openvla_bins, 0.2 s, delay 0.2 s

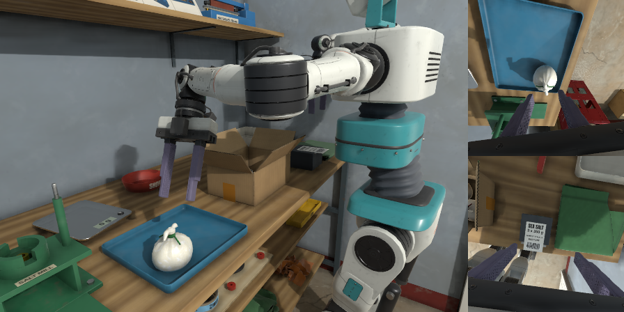R 353 -200 1216, 2 96 28, 56 -25 79, 128. L -123 81 621, -13 98 -14, 94 8 -33, 54. Base. Camera 400, -3 -96 -28

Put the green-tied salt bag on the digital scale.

128 128 128 128 128 128 255 125 147 125 128 128 128 108 128 128 128
